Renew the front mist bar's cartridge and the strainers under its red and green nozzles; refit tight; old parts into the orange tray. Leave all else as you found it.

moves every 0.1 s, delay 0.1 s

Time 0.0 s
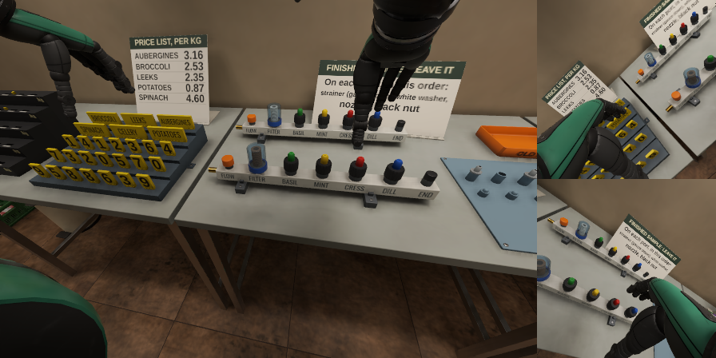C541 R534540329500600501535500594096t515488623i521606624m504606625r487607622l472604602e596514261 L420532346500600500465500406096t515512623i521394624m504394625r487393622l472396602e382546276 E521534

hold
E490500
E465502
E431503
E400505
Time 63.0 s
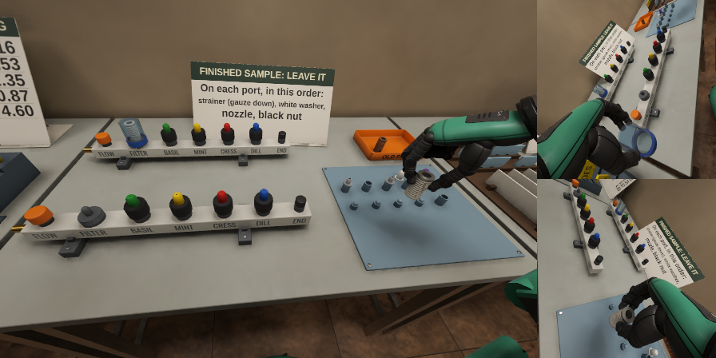C543 R568559317501600500423500564017t515531624i524562625m506563625r490542556l478542552e623519227 L380552284500600501437500422041t515481624i524425626m507426625r490457556l478458551e378533190 E481536

R447499504500497500500
R446500504500498500500
R446500503500498501500
R446500501500497501500
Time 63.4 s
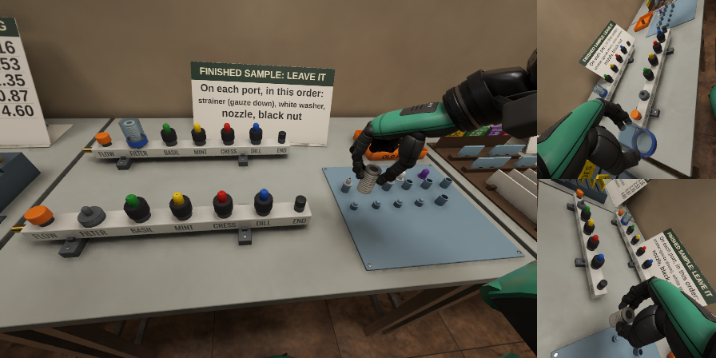C543 R545559319501600500421501561017t515531624i524562625m506563625r490543556l478542551e625518244 L380552284500600501437500422041t515481624i524425625m507426625r490457556l478458551e378533190 E481536

R446500501
R446500500501498500500
R446499499501497500500e466554578
R445499498500497501500e453547571 L500500500500500499500
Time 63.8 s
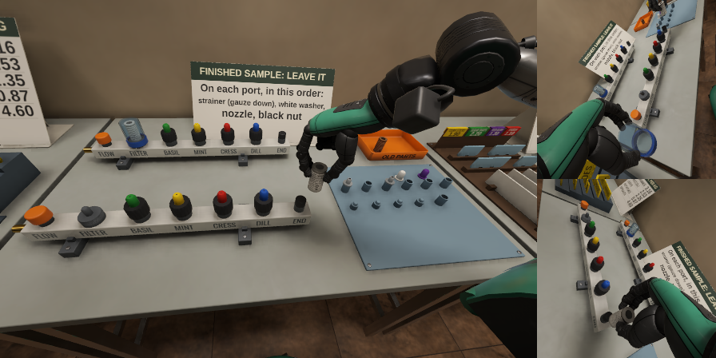C543 R522559319501600500419500558017t515531624i524562625m506563625r490543556l478542551e620532274 L380552284500600501437500422041t515481624i524425626m507426625r490457556l478458551e378533190 E481536

R445499497500497501500e447534560
R445499495501497500500e443524551
R445499495501497500500e442514542
R445500495500497500500e443507534
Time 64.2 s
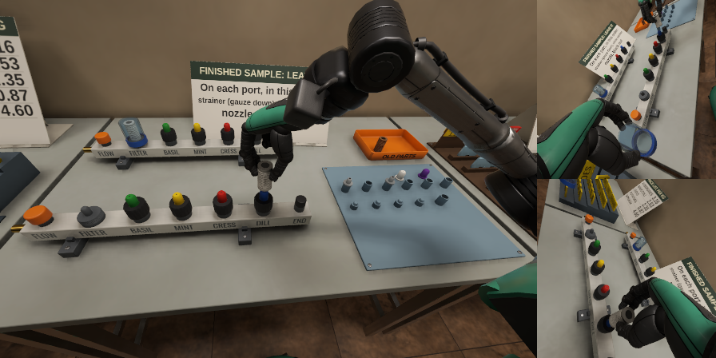C543 R499558317500600500417500555017t515531624i524562625m506563625r490543556l478542551e598547301 L381552284500600501437501422041t515481624i524425626m507426625r490457556l478458551e378533190 E481536

R445500495500497501500
R445500495501497501500
R446499495501497501500
R446499496
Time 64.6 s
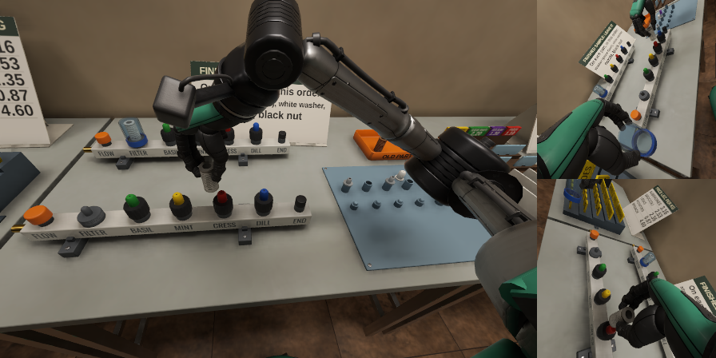C543 R475559315501600500414500552017t515531624i524562625m506563625r490543556l478542551e574549313 L381552284500600501437501422041t515481624i524425626m507426625r490457556l478458551e378533190 E481536

R446500496500497501500
R446500496500497501500
R446500496500497501500
R446500496500497501500e453489496
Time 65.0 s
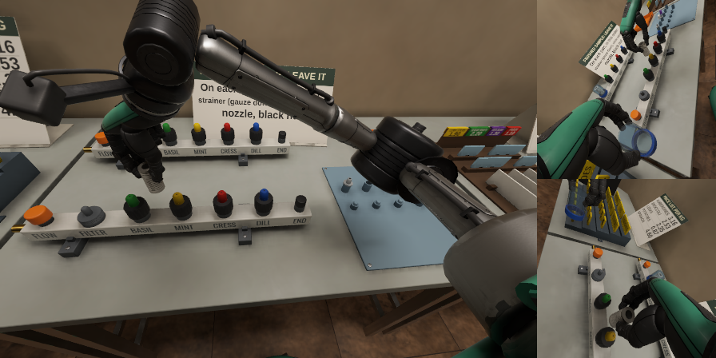C543 R451558314501600500413501549017t515531624i524562625m506563625r490543556l478542551e551548316 L381552284500600501437501422041t515481624i524425625m507426625r490457556l478458551e378533190 E481536

R445499496500497501500
R448500497501497501500
R454502497
R463507498500498502500
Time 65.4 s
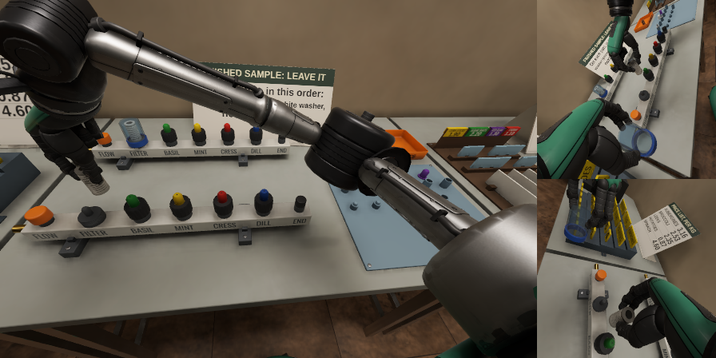C543 R429559312501600500411501545017t515531624i524562625m506563625r490543556l478542551e530543313 L381553284500600501437501422041t515481624i524425626m507426625r490457556l478458551e378533190 E481536

R473515499e482500493 L500499500
R484519500e494497498
R493519500e501498501
R498514500 Lt501474493
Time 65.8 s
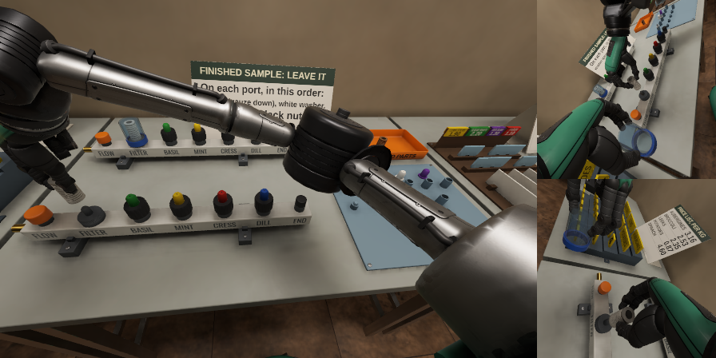C543 R418565311500600500410500544017t515531624i524562625m506563625r490543556l478542551e521541310 L380552284500600501437501422041t515481624i524425626m507426625r490457556l478458551e378533190 E481536

hold
hold
hold
R501505500t503530487i497485495m500485493
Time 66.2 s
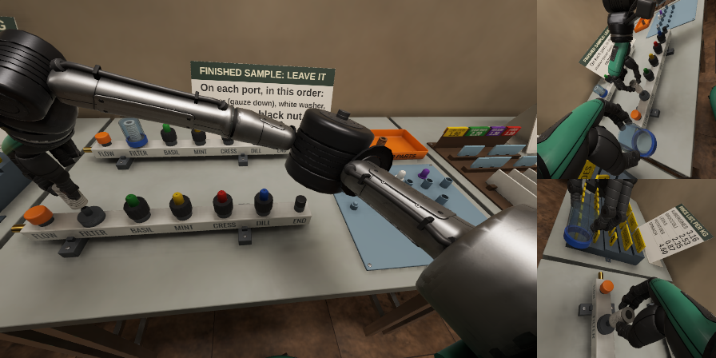C543 R418568311500600500410500544017t515531624i524562625m506563625r490543556l478542551e522542310 L380552284500600501437501422041t515481624i524425625m507426625r490457556l478458551e378533190 E481536

R501511500t503531487m500484493
R501512500
R501510500
R500508500
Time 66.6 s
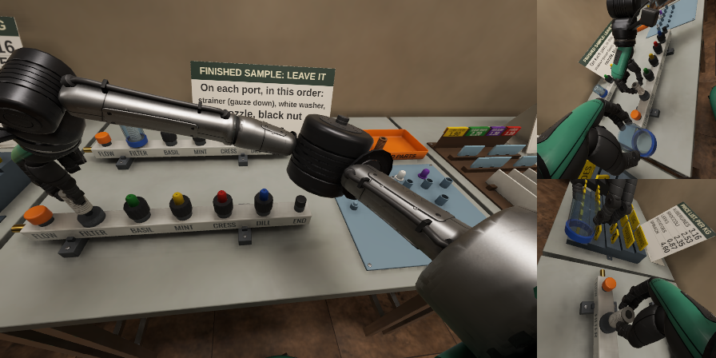C543 R418572311499600500410499544017t515531624i524563625m506563625r490543556l478542551e523544310 L380552284500600501437501422041t515481624i524425625m507426625r490457556l478458551e378533190 E481536

R500509500
R501510500
R501511500
R500511500 Lt503474493
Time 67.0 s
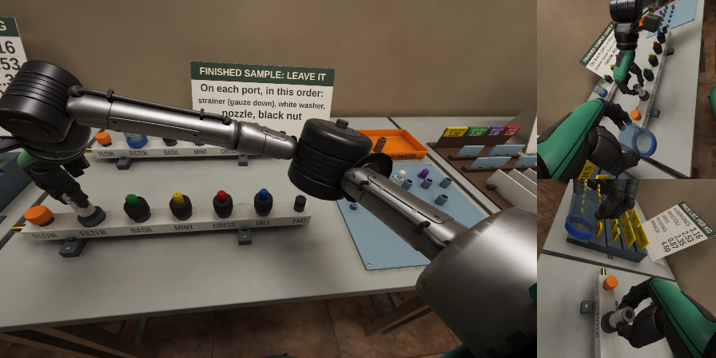C543 R418574311499600500410499544017t514531624i524563625m506563625r490543556l478542551e523545310 L380552284500600501437501422041t515481624i524425625m507426625r490457556l478458551e378533190 E481536

R500511500
R501511500
R501513500
hold
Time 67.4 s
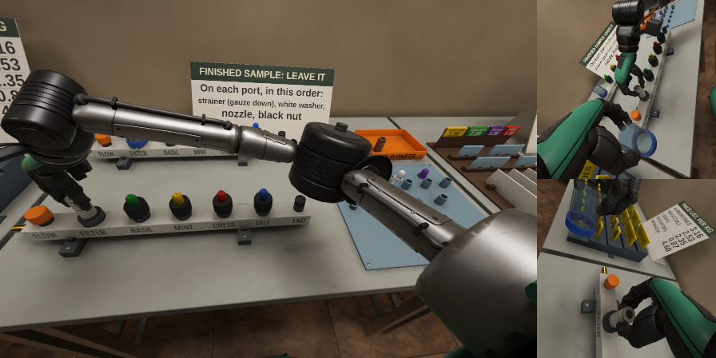C543 R418576311498600501410498544017t514531624i524562625m506563625r490543556l478542551e523547310 L380552284500600501437501422041t515481624i524425626m507426625r490457556l478458551e378533190 E481536

R500512500
hold
hold
R500505500t502517495i499492498m499492497
R500501500t500499500i500499500m500499500
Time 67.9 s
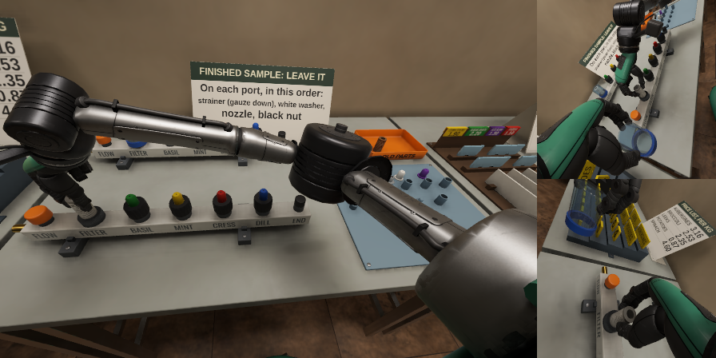C543 R418576311498600501410498544017t514531624i524562625m506563625r490543556l478542551e523547310 L380552284500600501437501422041t515481624i524425626m507426625r490457556l478458551e378533190 E481536

R500501500i500501500m500501500
Rt500499500i500502500m501502500
Rt500499500i500502500m500502500
R501498499t500498500i500503500m500503500
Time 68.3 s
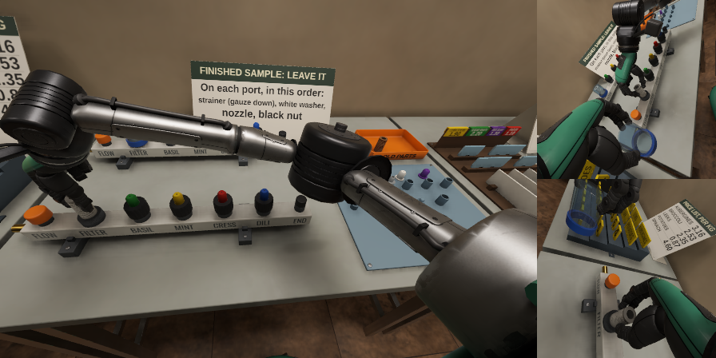C543 R418576311499600500410499544021t514528624i524564625m506565625r490543556l478542551e523547310 L380552284500600501437501422041t515481624i524425625m507426625r490457556l478458551e378533190 E481536

R500491500t500491500i499509500m500509500r500498504l500498503
R500483500t501490500i500511500m500512500l500499503
R501477500i500507500m500508500r500498507l500499503
R503474500i500503500m500502500r500500504l501498504 L501500500500499500500
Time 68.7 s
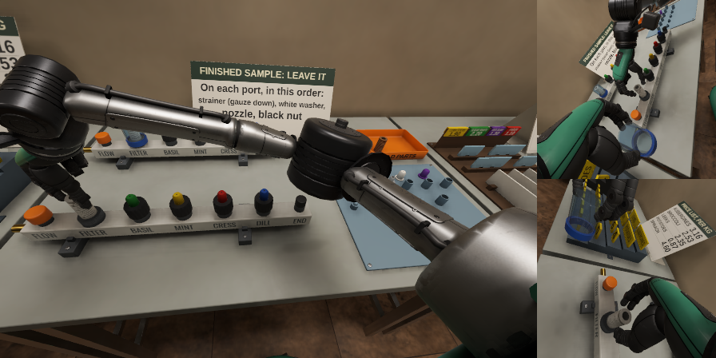C543 R418572311500600500410500544040t515520624i524574625m506575625r490541559l478541553e523545310 L380552284500600501437501422041t515481624i524425625m507426625r490457556l478458551e378533190 E481536

R508477501t500499500r500500504e503487503 L505500502499492500500
R516483501r500500502l501499503e512490506 L509500506499483500500
R528490502500501500500r500500502l501499502 L515499510500472500500
R539495503500502499500r500500502l500500502 L520499512500463500500
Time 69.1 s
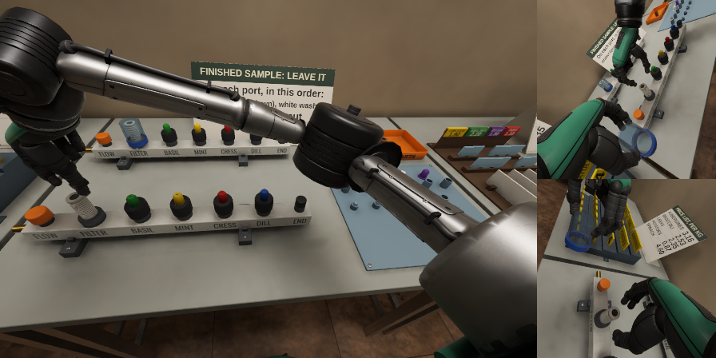C543 R423563312499600500410499544042t515518624i524575625m506575625r490541564l479539557e525541311 L383553286500600500452500412041t515481624i524425625m507426625r490457556l478458551e379534189 E481536

R547498505500502499500l500500502 L523499514500458500500
R552498505500502500500r500499501 L523499514500456500500
R554498505499502500500r500499501 L523499515499455500500
R554498505499502499500 L523500515499455499500
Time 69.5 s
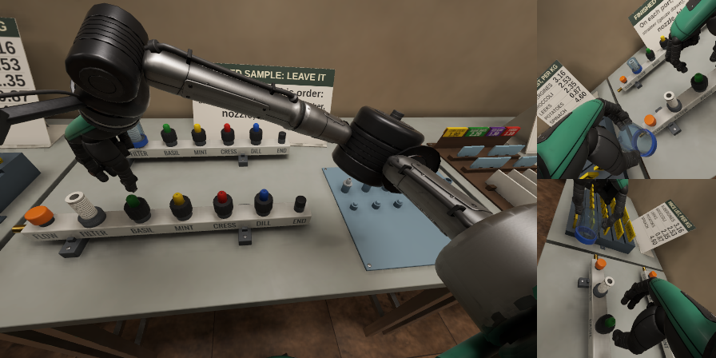C543 R443562314499600501412499547042t515518624i524575625m506575625r490541566l479539559e542543316 L392553292500600500513500401041t515481624i524425625m507426625r490457556l478458551e379534188 E481536

R553498505499502499500e549502500 L522500515500455499500e497466536
R553498505500502499500 L522500514500455500500e502458545
R554497505500502499500 L521499514499454500500e508454554
R554498505499502499500 L522500515499454500500e515456560
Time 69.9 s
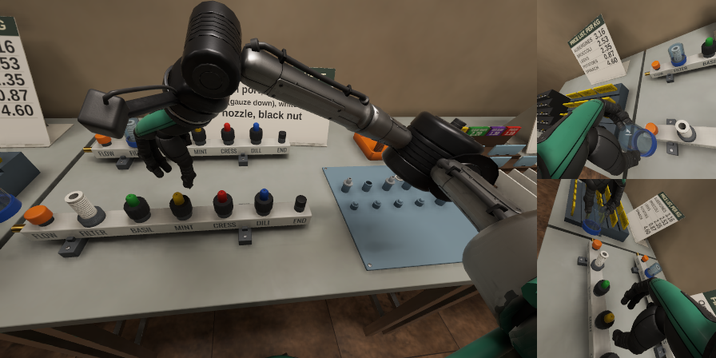C543 R466561316499600501413499550042t515518624i524575625m506575625r490540566l479539559e563545316 L402552298500600500572500430041t515481624i524425625m507426625r490457556l478458551e378520203 E481536

R554498505499503500500 L521499516499455500500e522461561
R554499505 L521500515499455500500e528468559
R553497505500502499500 L522499515500455500500e535468554
R553497504500502499500 L521499514500455500500e541468547
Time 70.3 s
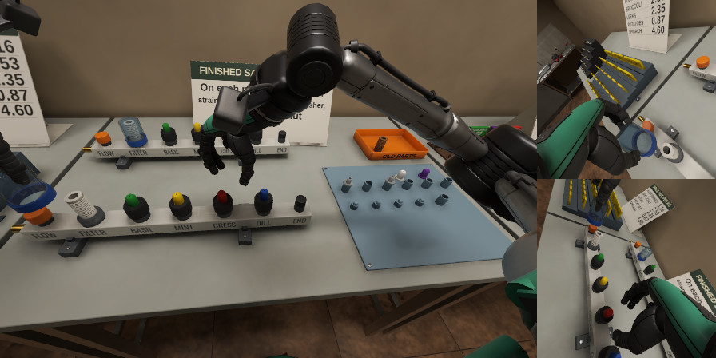C543 R489560318499600501415499553042t515518624i524575625m506575625r490540566l479539559e586545309 L411552304500600500599500490041t515481624i524425626m507426625r490457556l478458551e386503228 E481536

R553497504499502499500 L519498513500460500500e541473538
R553498504499502500500 L516500510500467500500e534483529
R553498504500502500500 L510504507500478500500e520494519
R552497504500503499500 L505508503500489500500
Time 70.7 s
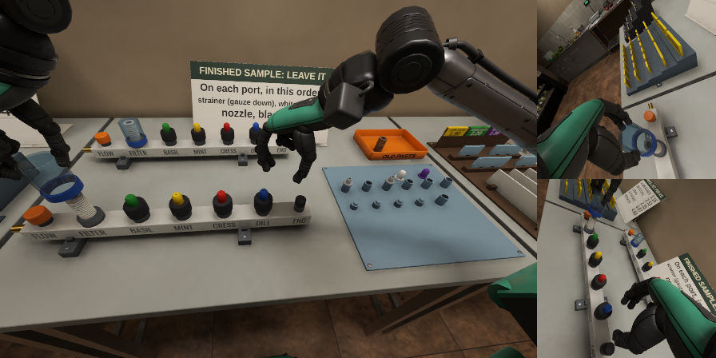C543 R512559320499600500417499555042t515518624i524575625m506575625r490540566l479539559e608541292 L419553310500600500590500543041t515481624i524425626m507426625r490457556l478458551e402492245 E481536

R549497504 L501506501500496500500
R546498504499502500500
R536498504
R524498503500502500500
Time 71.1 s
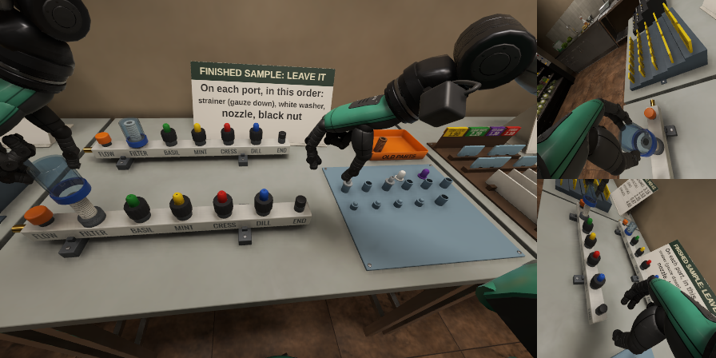C543 R534558322500600500418499558042t515518624i524575625m506575625r490540566l479539559e624526264 L420555311500600500587500549041t515481624i524425625m507426625r490457556l478458551e405493249 E481536

R512499502 L500500500
hold
hold
hold
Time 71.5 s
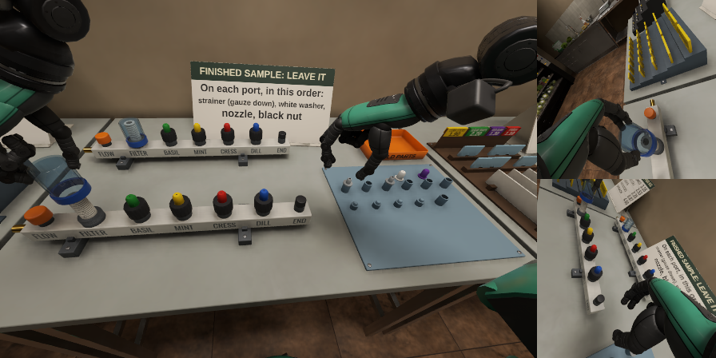C543 R537558323500600501419499559042t515518624i524575625m506575625r490540566l479539559e625525260 L420555310500600500587500549041t515481624i524425626m507426625r490457556l478458551e405493248 E481536

L498507499
L497515498
L497523498
L499526499
